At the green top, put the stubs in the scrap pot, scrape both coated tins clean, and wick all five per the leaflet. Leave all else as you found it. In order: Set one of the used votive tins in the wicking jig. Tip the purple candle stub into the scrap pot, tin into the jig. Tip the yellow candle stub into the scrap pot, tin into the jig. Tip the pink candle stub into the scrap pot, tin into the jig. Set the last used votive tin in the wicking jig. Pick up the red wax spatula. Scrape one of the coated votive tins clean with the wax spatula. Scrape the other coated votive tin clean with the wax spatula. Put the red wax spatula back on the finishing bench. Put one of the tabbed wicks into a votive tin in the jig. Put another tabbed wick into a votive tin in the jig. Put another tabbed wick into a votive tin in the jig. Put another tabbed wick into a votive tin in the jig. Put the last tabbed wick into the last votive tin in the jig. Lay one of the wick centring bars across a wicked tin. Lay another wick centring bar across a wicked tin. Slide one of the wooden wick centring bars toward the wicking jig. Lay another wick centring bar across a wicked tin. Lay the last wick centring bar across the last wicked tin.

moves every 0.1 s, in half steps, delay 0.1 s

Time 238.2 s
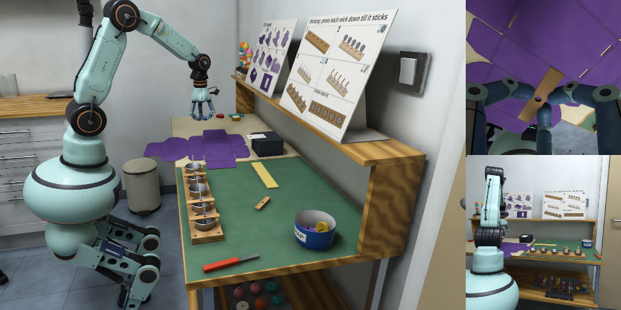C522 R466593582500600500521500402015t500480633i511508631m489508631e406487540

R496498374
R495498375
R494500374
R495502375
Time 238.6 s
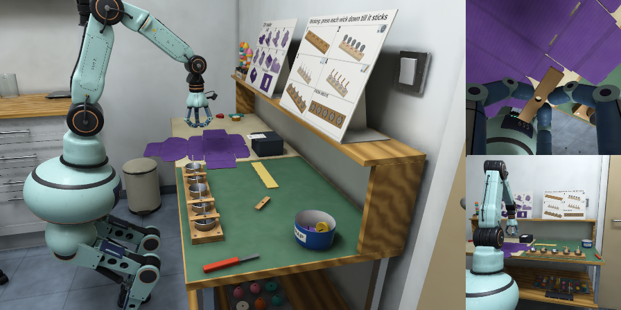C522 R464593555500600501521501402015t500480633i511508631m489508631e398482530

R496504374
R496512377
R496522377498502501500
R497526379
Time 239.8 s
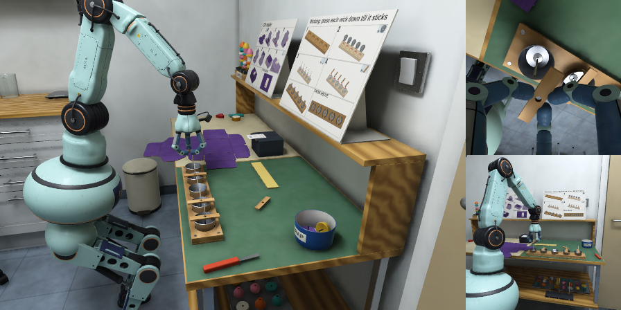C522 R462601503499600500520500402015t500480633i511508631m489508631e398482522

hold
R505502507
R510506515
R512510518500498500500
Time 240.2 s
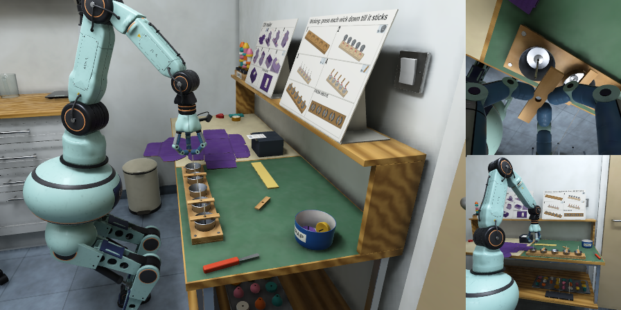C522 R462601504499600500520500402015t500480633i511508631m489508631e399482522

R512514518
R508516512
R503518505
R500516500
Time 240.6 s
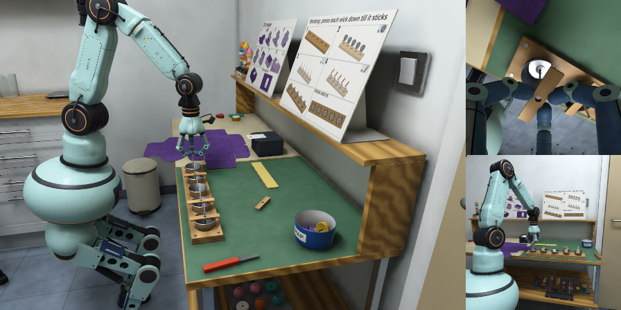C522 R464604507499600500521500402015t500480633i511508631m489508631e402483522

R502510499
R500504500
R500502500
hold
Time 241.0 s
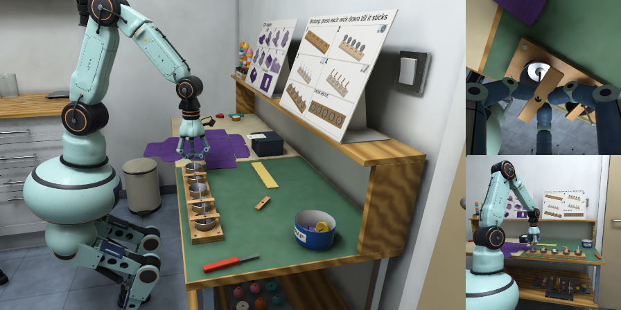C522 R465606507499600500521500402015t500480633i511508631m489508631e403484522

hold
R500512500
R500524500
R500532500
R498534501
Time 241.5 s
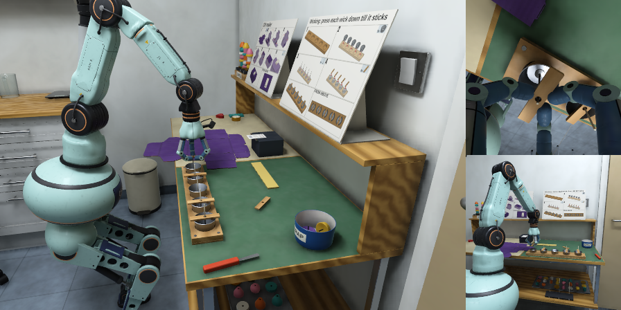C522 R465609507499600500521500402015t500480633i511508631m489508631e405484521

R500526500
R500514500
hold
R500502500
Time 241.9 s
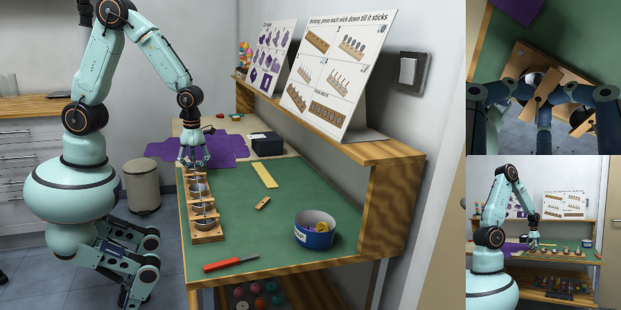C522 R465614507499600500521500402015t500480633i511508631m489508631e409486521

hold
hold
R500498500i499498499
R500496500t500501498i502500500m498500500
R500488500t500497499i508503501m492503501
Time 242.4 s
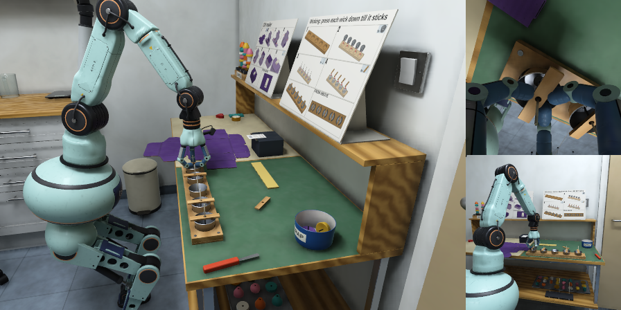C522 R465614507499600500521500402015t500480633i511508631m489508631e409486521

R500480500t500494500i512505502m489505502
R500464500t500494501i512505502m489505502
R506452498500498500500i507504501
R526458492500492500500t500498500
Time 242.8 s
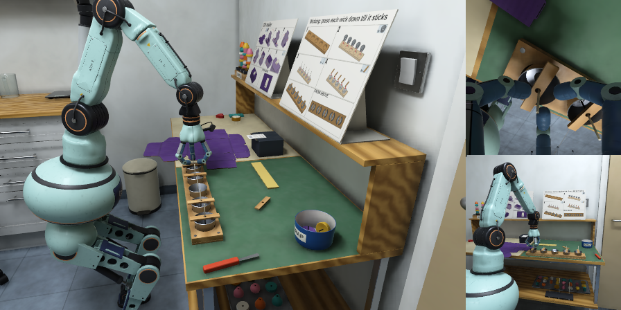C522 R465610507500600500521500402032t500475632i521512632m480512632e406485521

R552474484500486500500m499501500
R581494474500478500500
R600510466500472500500
R606518457500470500500
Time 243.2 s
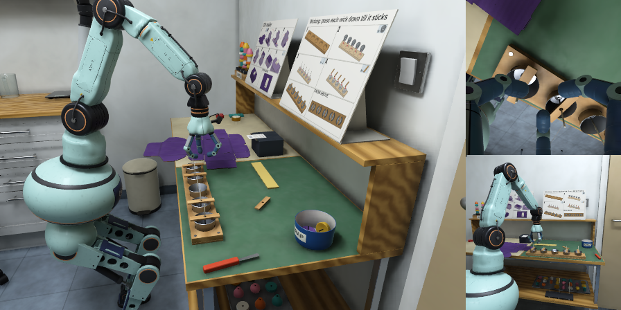C522 R475603504500600500531500405038t500473632i524514632m476514633e409486520

R602522447500468500500
R594524438499468498500
R590526429501468497500
R588528427501470497500
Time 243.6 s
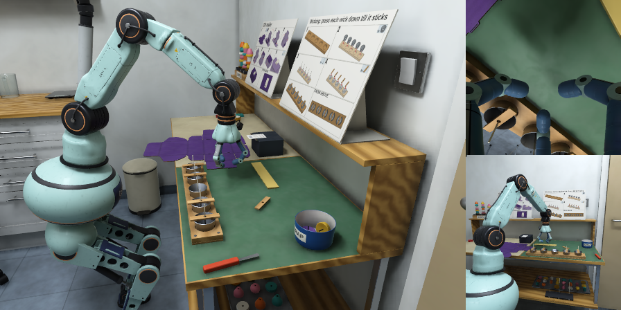C522 R497608492499600500552500415039t500473632i524514632m477514633e427498513

R589528425499470498500
R588528423499468498500
R581528420501468497500
R559528416499470496500
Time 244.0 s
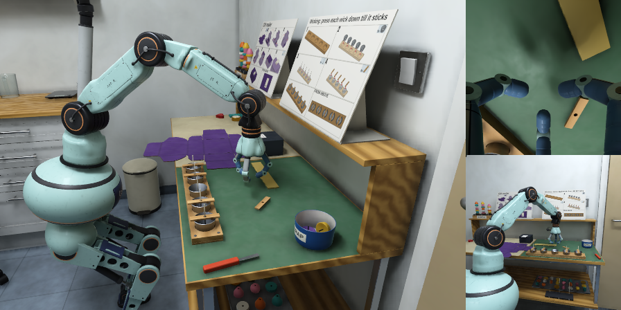C522 R516613476499600500571501429039t500473632i524514632m477514633e442516503

R538526414498472497500
R518520427499478498500
R505516448499486498500
R500508476499494498500
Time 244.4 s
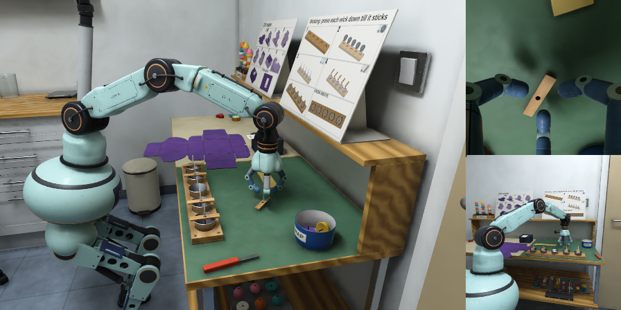C522 R525619459499600500584501445039t500473632i524514632m477514633e449533493

R500502493
hold
hold
hold
hold
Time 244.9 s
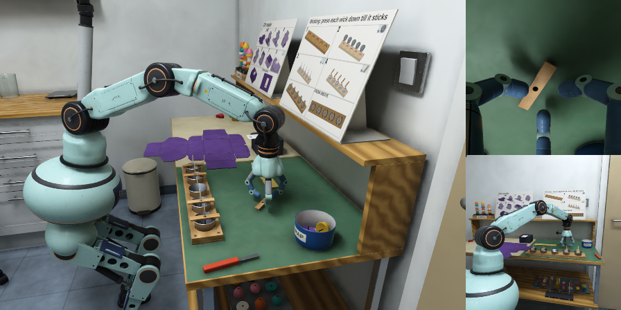C522 R525620455500600500585500448039t500473632i524514632m477514633e449534491

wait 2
R498504501
R497508499
R497510499
R496514498
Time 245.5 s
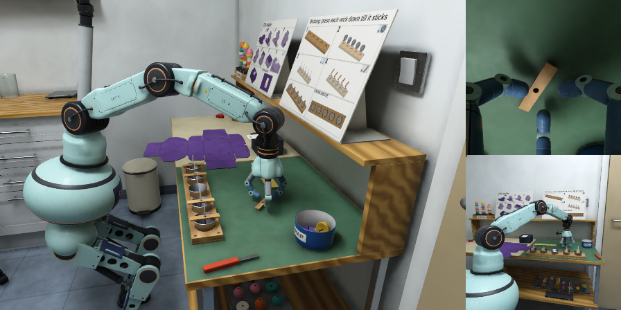C522 R525621455500600500585500447039t500473632i524514632m477514633e449534491

R499516498
R500516500
R500510500
hold
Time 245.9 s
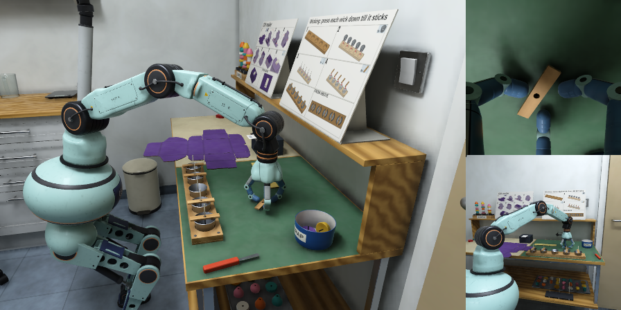C522 R525624455500600500585500447039t500473632i524514632m477514633e450535491

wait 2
R500502500
R500508500
R500512500
R500512500
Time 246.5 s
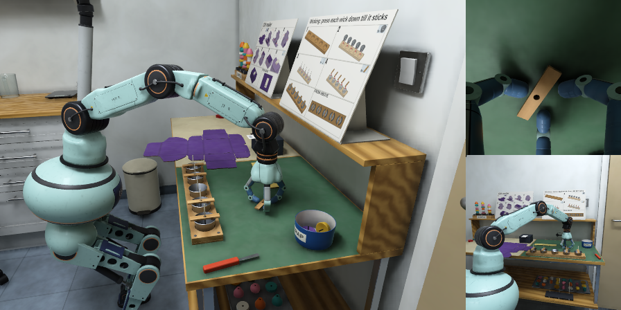C522 R525625455500600500585500447039t500473632i524514632m477514633e450536491

R500500500
Ri500500501
R500500500
hold
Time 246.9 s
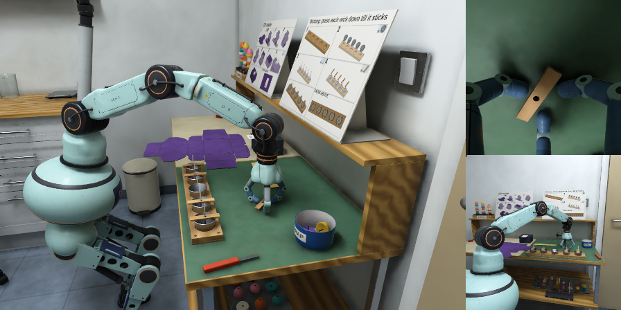C522 R525625455500600500585500447039t500473632i524514633m476514633e450536491

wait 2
Rt500505500i496497500m504497500
hold
Ri496497500m504497500
Rt500503500i496498500m504498500
Rt500503500i496498500m504498500
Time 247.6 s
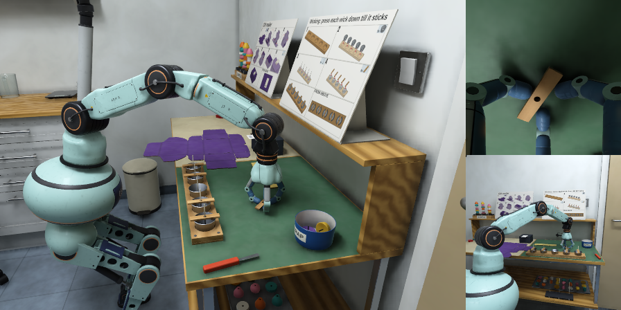C522 R525625455500600500585500447030t500477632i520511632m480511633e450536491

Ri496498500m504498500
Rt500503500i496498500m504498500
Rt500499500i496497500m504497500
R500502500t500500499i499499499m501499499
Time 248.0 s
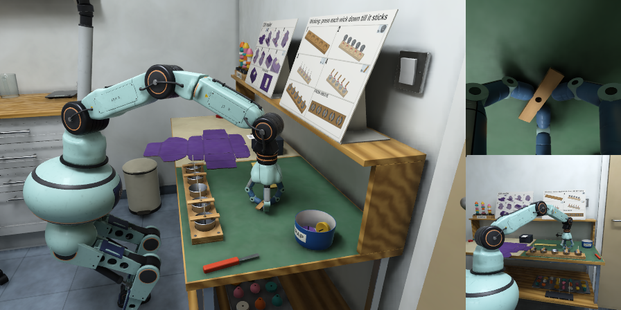C522 R525625455500600500585500447022t500479633i516510633m484510633e450536491

Rt500502499i498498498m503498498
Rt500504498i497498497m503498497
R500502500
Rt500504498i497498498
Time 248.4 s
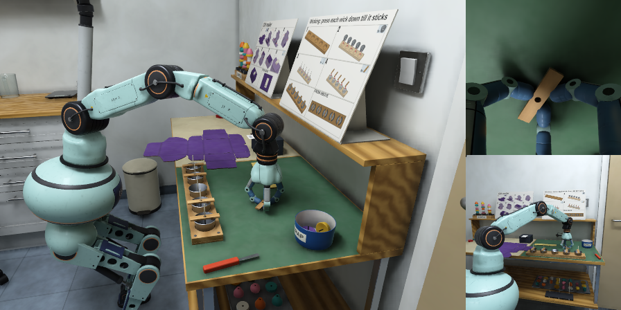C522 R525625455500600500585500447019t500479632i514508631m487508632e450536491

R500502500i498498499
Rm502498499
R500502500
hold
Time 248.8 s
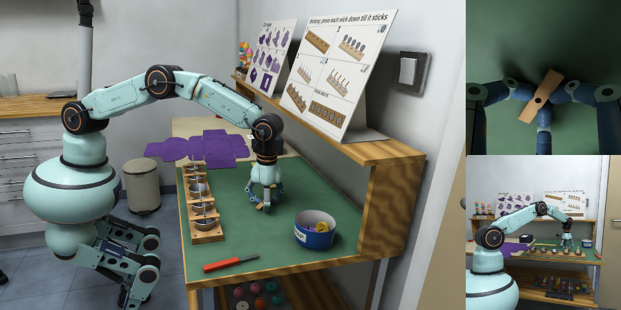C522 R524625455500600500585500447017t500480632i512509631m488509631e450536491

hold
R502504499
hold
R500502500
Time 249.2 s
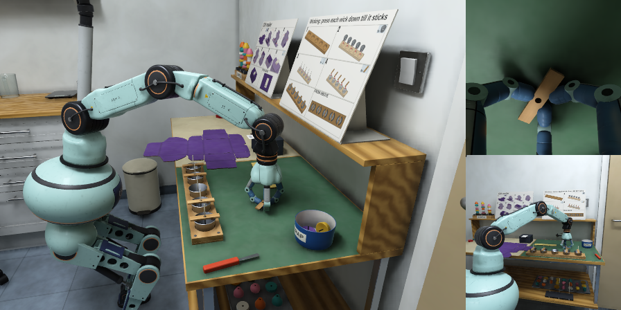C522 R525625455500600500585500447017t500480631i512509631m488509631e450536491

hold
hold
R500498500
R500492500
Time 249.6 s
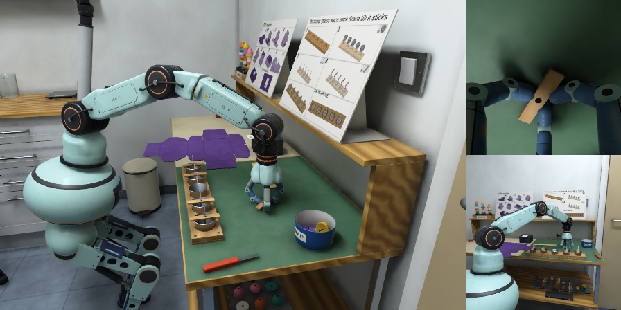C522 R524625455500600500585500447017t500480631i512509631m488509631e450536491

R497478499500502500500
R493460500500506500500
R479436502500514500500
R463420503500524500500
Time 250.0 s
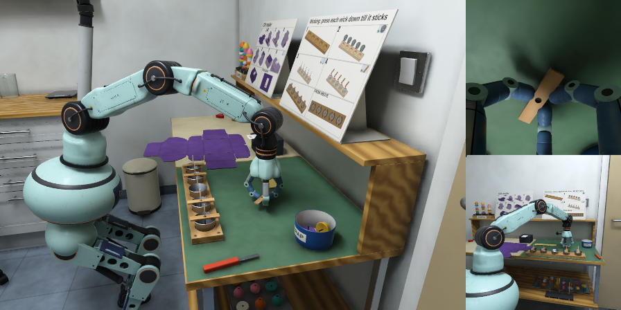C522 R523619455500600500583500445017t500480632i512509631m488509631e449533491

R446416506500534500500
R431426509500540500500
R412450509501542502500
R397476510501540502500
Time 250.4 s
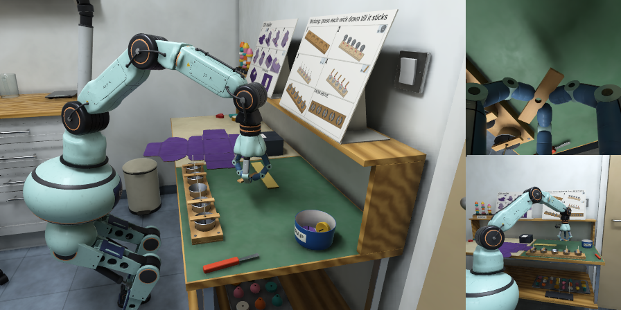C522 R510603457501600499566499425017t500480632i512509631m488509631e439515495

R389490511501542502500
R385498513501542502500
R387502512501540502500
R395502509501536502500
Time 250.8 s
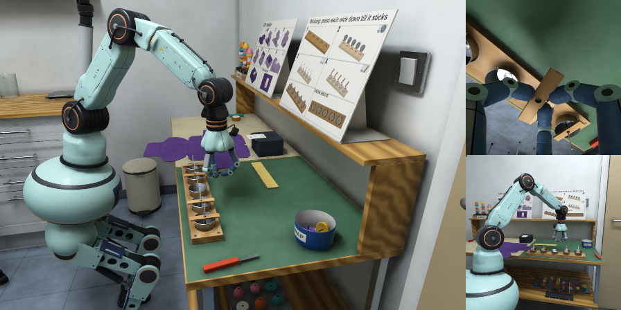C522 R486601459501600500540500408017t500480632i512509631m488509631e424498501

R420502506501528502500
R448502506499518503500
R475502503499510503500
hold
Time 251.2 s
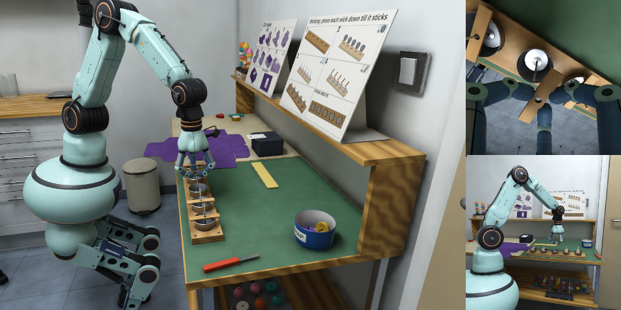C522 R471601461501600500522500402017t500480632i512509631m488509631e414490505

R500500500
hold
R501500502
R505502507
R511504512
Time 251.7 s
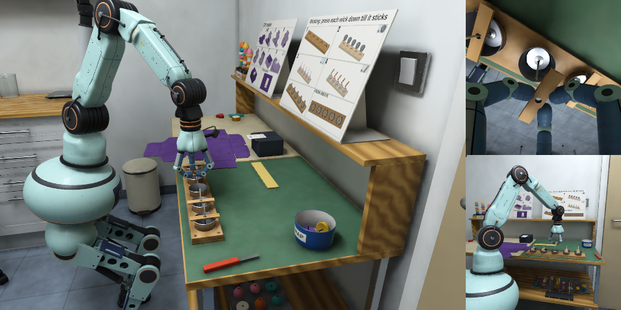C522 R471602461500600500521500402017t500480632i512509631m488509631e414490505

R513506515
R513510515500502500500
R508514512
R502516503
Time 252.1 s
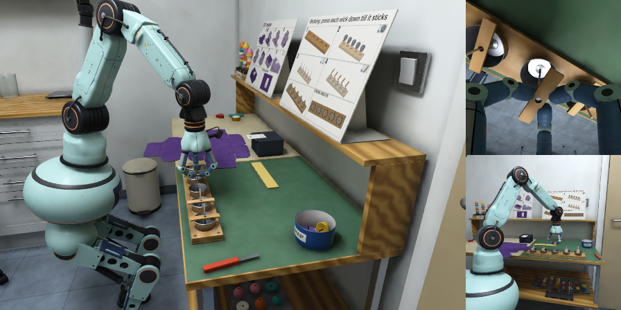C522 R473603464500600500521500402017t500480632i512509631m488509631e415491506

R500516500
R500512500
hold
hold
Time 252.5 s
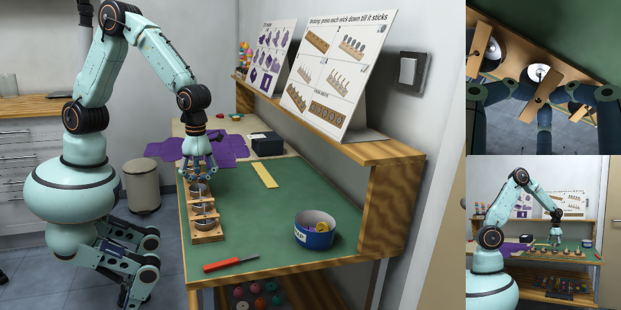C522 R473606464500600500521500402017t500480632i512509631m488509631e416492505

hold
R500512500
R500524500
R500532500
R500534500i499497499m501497499
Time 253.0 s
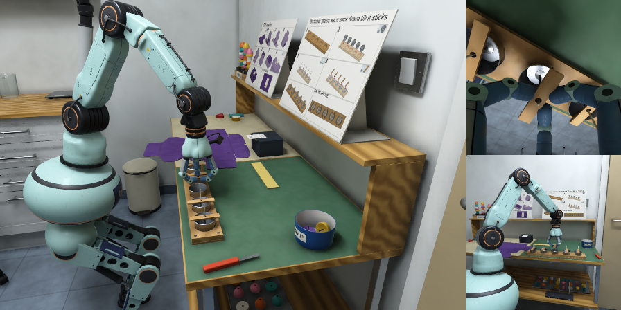C522 R473609464500600500521500402017t500480632i512509631m488509631e418493505

R498526501
R498514501
R500506500
R500502500
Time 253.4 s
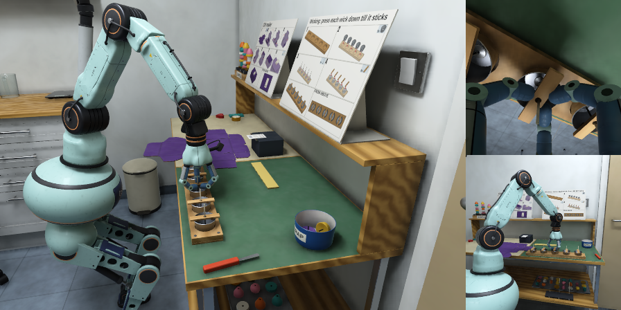C522 R473614464500600500521500402017t500480632i512508631m488508631e420494503

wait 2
Rt500503499i499498500m500498500
R500498500t500501500i500499500m500499500
R500488500t500499500i501501500m499501500
R500476500t500497500i503502500m497502500
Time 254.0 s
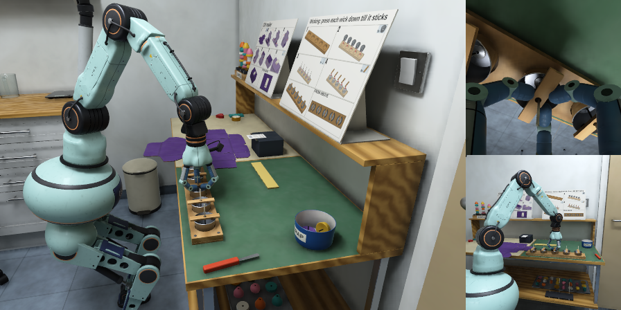C522 R473614464500600500521500402017t500480632i512508631m488508631e420494503

R500460500t500495500i505503500m495503500
R503444501t500486501i517509504m483509504
R509426503t500484509i526514515m474514515
R519410504t500468514i533518515m467518515
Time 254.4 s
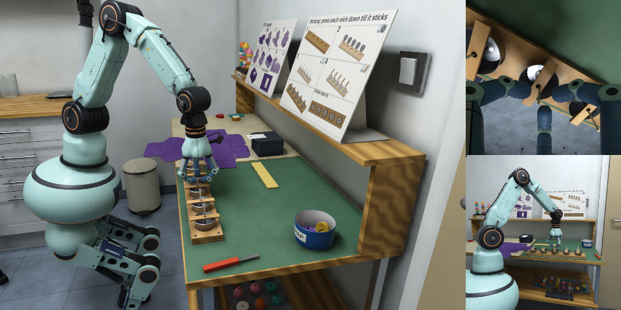C522 R473606465500600500521500402030t500474633i518512632m482512632e416492505

R525400505t500466512i531517510m469517510
R528402505t500463506i530517504m469517504
R525422505t500472501i520511501m480511501
R518448505t500483499i516508499m484508499
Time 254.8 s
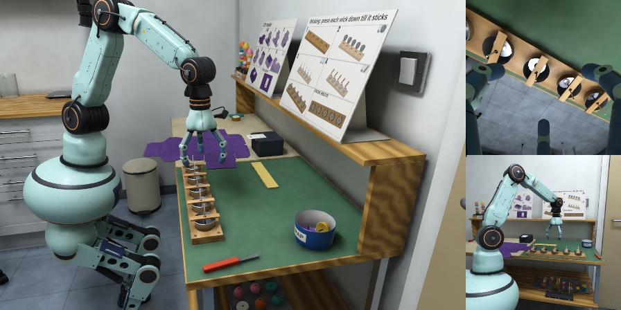C522 R478585466500600500521500402113t500435648i555533648m445533648e411488509

R508474502
R503492501i504502499m496502499
hold
hold
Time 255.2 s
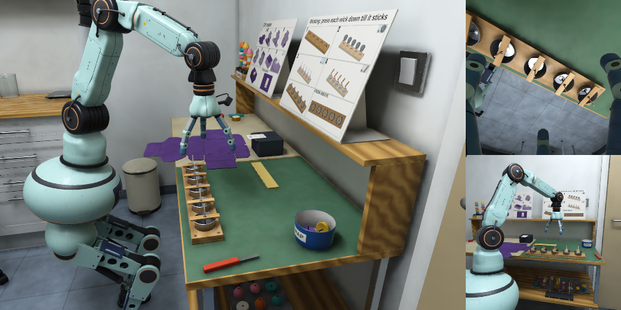C522 R480578466500600500521500402142t500418647i571541647m429540647e410488510

hold
hold
hold
hold
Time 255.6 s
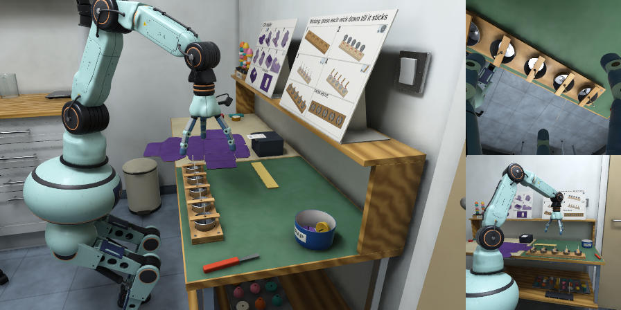C522 R481578466500600500521500402142t500418647i571541647m429541647e410488510

hold
hold
hold
hold
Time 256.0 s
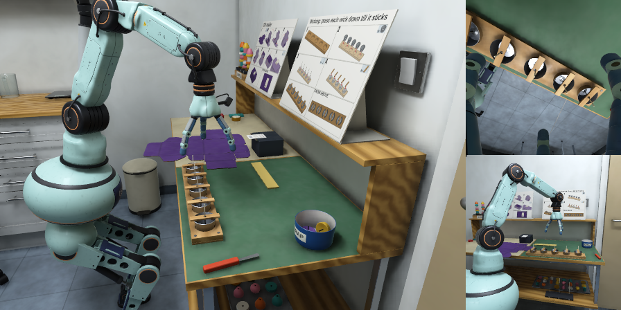C522 R480578466500600500521500402142t500418647i571541647m429541647e410488510

done
